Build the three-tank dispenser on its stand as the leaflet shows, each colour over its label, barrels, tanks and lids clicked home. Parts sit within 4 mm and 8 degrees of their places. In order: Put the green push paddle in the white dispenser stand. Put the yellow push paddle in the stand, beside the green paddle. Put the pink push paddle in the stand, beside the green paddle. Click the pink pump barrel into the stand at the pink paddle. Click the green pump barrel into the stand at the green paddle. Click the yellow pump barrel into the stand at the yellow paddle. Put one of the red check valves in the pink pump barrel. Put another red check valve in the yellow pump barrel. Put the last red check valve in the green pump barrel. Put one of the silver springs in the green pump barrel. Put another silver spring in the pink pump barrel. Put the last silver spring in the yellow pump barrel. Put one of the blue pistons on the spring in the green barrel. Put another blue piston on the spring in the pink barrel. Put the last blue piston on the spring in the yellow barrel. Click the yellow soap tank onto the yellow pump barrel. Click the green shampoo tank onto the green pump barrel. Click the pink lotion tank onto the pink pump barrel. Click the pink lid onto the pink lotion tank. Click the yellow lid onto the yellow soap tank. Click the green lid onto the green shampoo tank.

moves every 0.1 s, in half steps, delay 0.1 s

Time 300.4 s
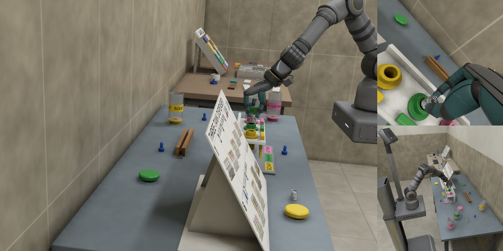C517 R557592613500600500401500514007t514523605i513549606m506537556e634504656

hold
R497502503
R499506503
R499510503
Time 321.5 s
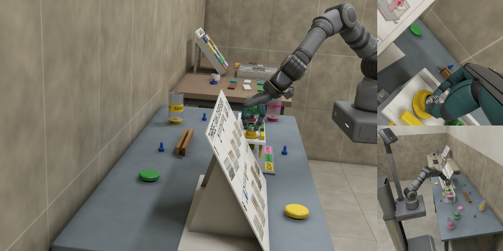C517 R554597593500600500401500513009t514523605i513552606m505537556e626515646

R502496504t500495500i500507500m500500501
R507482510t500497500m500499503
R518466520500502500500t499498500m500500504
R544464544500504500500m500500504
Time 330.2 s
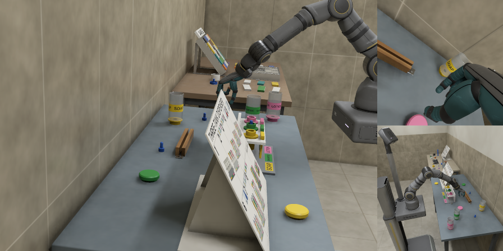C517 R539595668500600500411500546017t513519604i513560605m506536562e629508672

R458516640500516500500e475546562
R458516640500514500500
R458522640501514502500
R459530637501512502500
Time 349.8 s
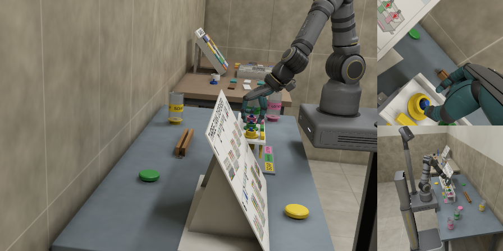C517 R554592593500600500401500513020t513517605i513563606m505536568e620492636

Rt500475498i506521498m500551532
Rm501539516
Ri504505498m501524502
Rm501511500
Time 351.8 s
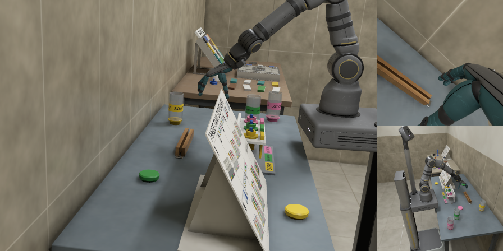C517 R525585644500600499404500529081t513492604i520586605m505587606e616493646

R430500626500514500500
R430500626501514502500
R430500626501512502500
R432500625501512502500
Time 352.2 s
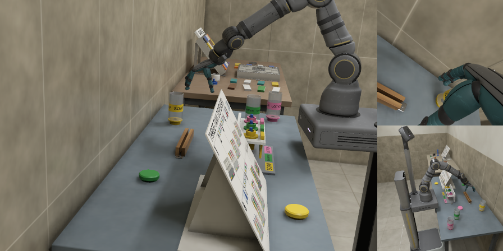C517 R514585665500600499407501537081t513492604i520586605m505587606e607497654

R432502625501512502500
R432504625501512502500
R433514623501510502500
R436526615501510502500
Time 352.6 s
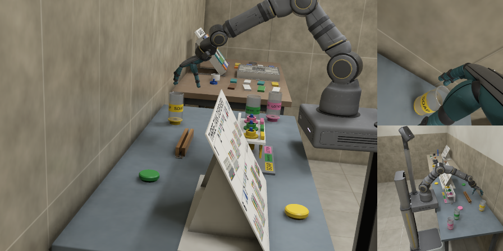C517 R502585686500600499410501543081t513492604i520586605m505587606e599505664

R450542589
R467552557
R484542527503502501500
hold
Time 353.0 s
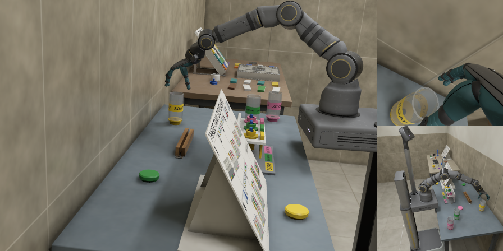C517 R494592700500600499411500546081t513492604i520586605m505587606e591516672

hold
hold
hold
hold
hold
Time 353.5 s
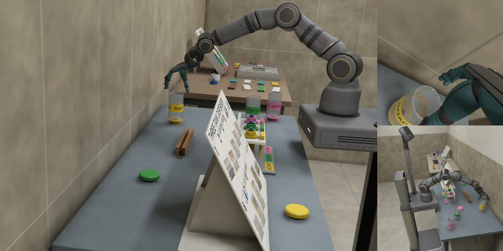C517 R494594701500600500412500547081t513492604i520586605m505587606e589518672

hold
R501500497
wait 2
R500498500
hold
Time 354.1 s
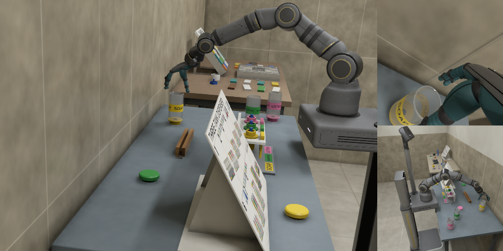C517 R494594700500600501412500547081t513492604i520586605m505587606e589518672

hold
R500518500t500507501i500496500m500496500
R500536500
R500546500t500506500i500496500m500496500
R501538502t500503500i500496500m500496500
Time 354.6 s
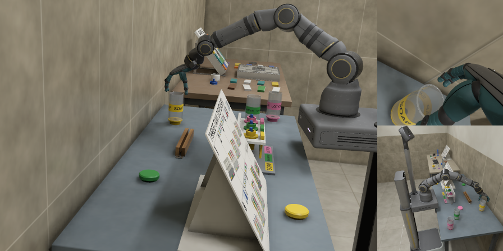C517 R494597700500600501411500547073t513498605i520582606m505584606e588519672

R500524500t500503500i500496500m500496500
Rt500504500i500496500m500496500
Ri500496500m500495500
Rt500503500i500496500m500495500
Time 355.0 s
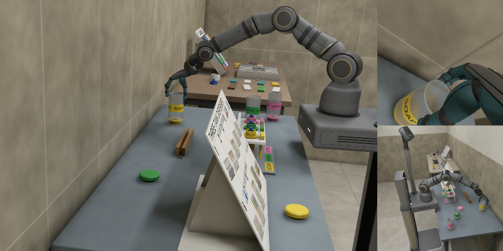C517 R494601700500600500412500547064t513502605i520578606m505579606e587521672

Rt500503500i500496500m500495500
Rt500503500i500496500m500495500
Rt500503500i500496500m500495500
Rt500503500i500496500m500495500
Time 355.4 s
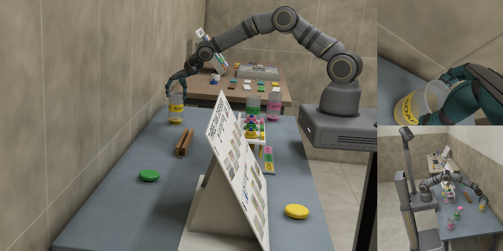C517 R494601700500600501412500547056t513505605i520573606m505573606e587521672

Rt500499500i500501500m501500500
R502494499t500512500i500495500m500495499
R506472493t501525497i499489499m500489498
R510448484498498501500t502534493i499484498m499484496
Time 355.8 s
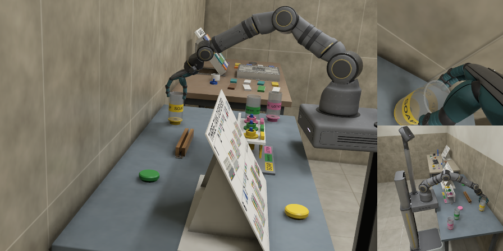C517 R494601700500600501412500547053t513506605i520572606m505572605e587521672

R526436455498496501500t502532493i499484498e537444485
R543438426500494500500t502533492i499482497m500482495e547430468
R557448399499492498500m500482496
R563454388499492498500
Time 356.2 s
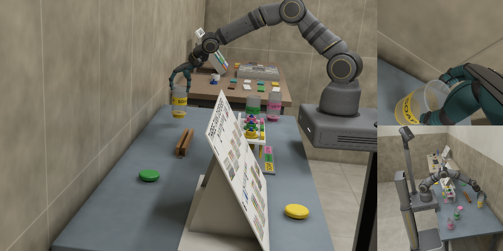C517 R499591692499600500410499545050t513508605i520571605m505571605e592513669

R565458383499490498500
R566460384499490498500
R566460384500488500500
R566460384500488500500
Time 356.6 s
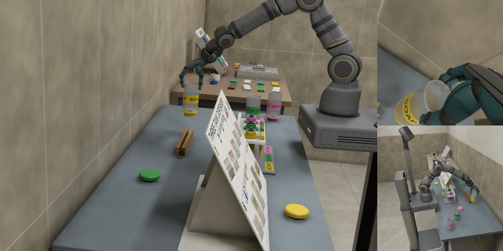C517 R509584673499600500408499540050t512507605i521570605m505570605e602501659

R565460382499488498500
R567460382499488498500
R565462382499488498500
R566462384499488498500
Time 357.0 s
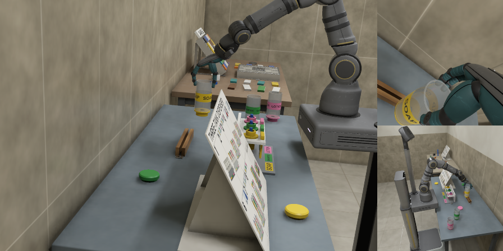C517 R520578654499600500406499533050t512507605i521570605m505570605e613494651

R566462384499488498500t504534492i498483498m500484496
R565460382499488498500
R565460382499488498500
R565460382499488498500
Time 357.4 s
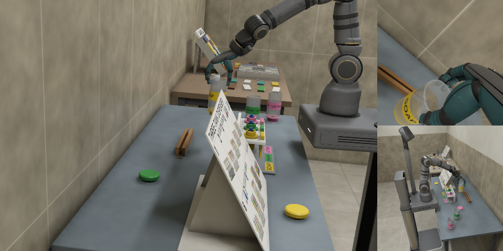C517 R531572634499600500404499527050t514508605i520571605m505570605e625491645

R565460382499488498500
R566460384500488500500
R566464384500490500500
R564470385500490500500
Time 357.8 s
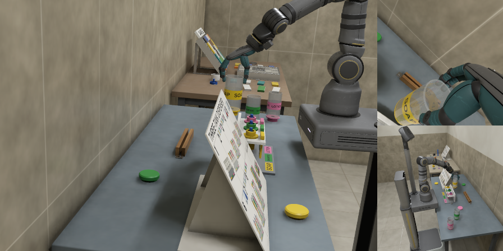C517 R542565615499600500402499520050t514508605i520571605m505570605e635490642

R561486389499492498500
R555506398499492498500
R541532426499494498500
R524550456
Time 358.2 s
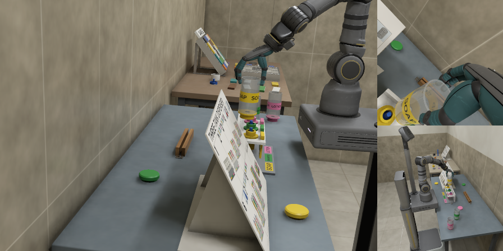C517 R552563597499600500401499515050t514508605i520571605m505570605e637490641

R510544482t501533492
hold
R500508500500498500500
hold
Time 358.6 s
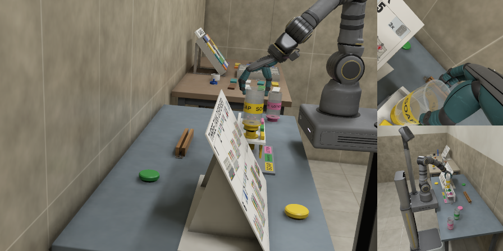C517 R554570593500600500401500514050t513508605i520571605m505570605e633490640

hold
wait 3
R498500505
hold
hold
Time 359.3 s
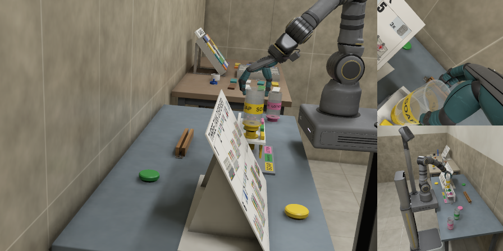C517 R554570593500600500401500514050t513508605i520571605m505570605e633490640

R497498503
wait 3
R500500500
hold
R500504500
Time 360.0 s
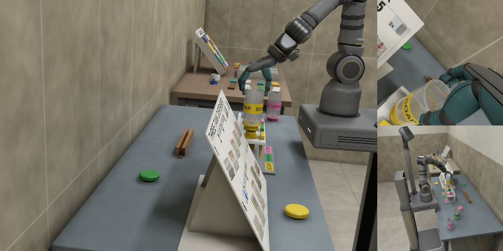C517 R554570593500600500401500514050t513508605i520571605m505570605e633490640

R500508500
R500510500
R498512501
R499510503
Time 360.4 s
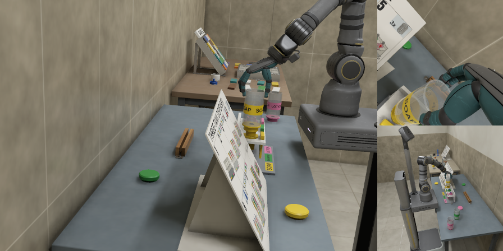C517 R554571593500600500401500514050t513508605i520571605m505570605e633490640

R499506503
hold
hold
R499508503
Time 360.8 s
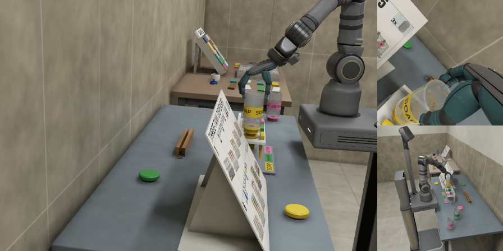C517 R554572593500600500401500514050t513508605i520571605m505570605e632490640

R499516503
R499522503
R500522500
R500520500
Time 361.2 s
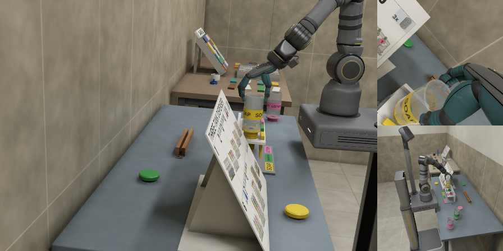C517 R554575593500600500401500514050t513508605i520571605m505570605e631490640

R501524502
R499524503
R499520503
R499510503
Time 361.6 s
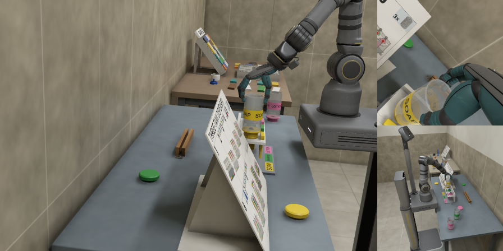C517 R554575593499600500401499514050t513508604i520571605m505570604e629490640

R499500503
R499496503
R499496503
R499496503
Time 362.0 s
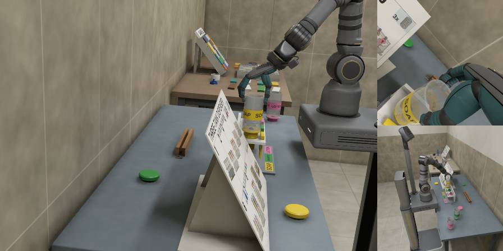C517 R554575593500600500401500514050t513508604i520571605m505570605e630490640

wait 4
R500498500t502525496i499487499m500487498
R500500500t500509500i500496500m500496500
Rt500499500i500501500m500501500
Rt500499500i500501500
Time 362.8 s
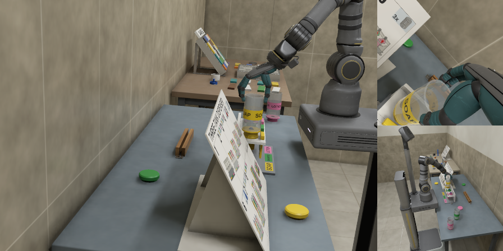C517 R554575593500600500401500514052t513507605i520571605m505571605e630490640

Rt500499500i500502500m500501500
R499496503t500498500i500502500m500502500
R499476512t500494500i500505500m500505500
R496456526t500490500i500510500m500512500
R493454562t500487499i500513499m500515500
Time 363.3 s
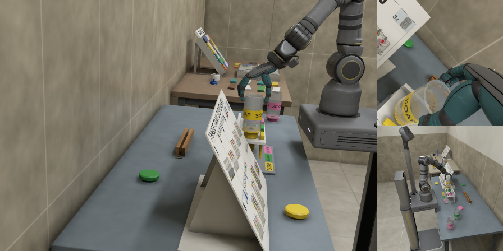C517 R554574593500600500401500514059t513504604i520575605m505575605e631490640

R490466599t500491500i500509500m500509500
R486490629i500503500
R485506641m500499500
R484520644t500501500
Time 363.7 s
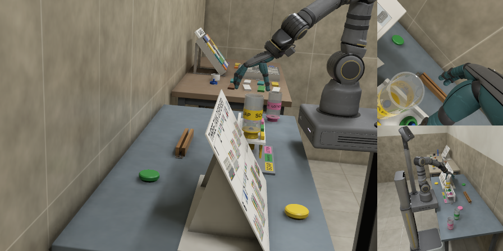C517 R553568606500600500401500514081t513491604i520587605m505587605e642490641

R484524644
R487528644
R487528644
R487528644
